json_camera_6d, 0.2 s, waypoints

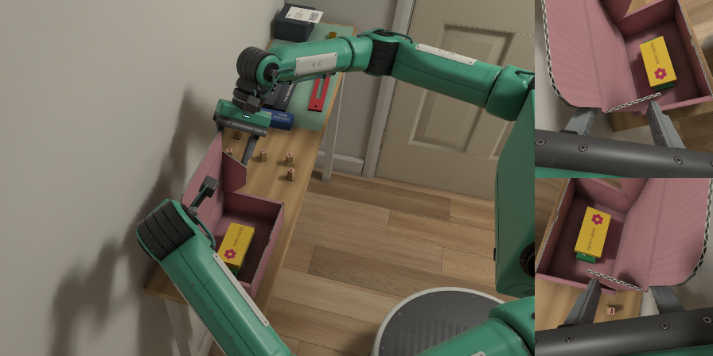R -84 -39 1106, -32 91 26, -91 -22 -36, 60. L -146 101 967, 1 11 99, 70 71 -9, 60. Base. Camera 975, 0 -68 -74
{"right": {"position": [-0.084, -0.039, 1.106], "rotation": [0.267, 0.348, -0.898, -0.909, -0.218, -0.355], "gripper": 0.060}, "left": {"position": [-0.146, 0.101, 0.967], "rotation": [0.719, -0.692, 0.069, 0.695, 0.714, -0.085], "gripper": 0.060}, "base": [0.000, 0.000, 0.000]}

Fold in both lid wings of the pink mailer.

{"right": {"position": [-0.083, -0.037, 1.105], "rotation": [0.290, 0.350, -0.891, -0.906, -0.200, -0.373], "gripper": 0.060}, "left": {"position": [-0.143, 0.102, 0.968], "rotation": [0.732, -0.679, 0.062, 0.681, 0.725, -0.100], "gripper": 0.060}, "base": [0.000, 0.000, 0.000]}
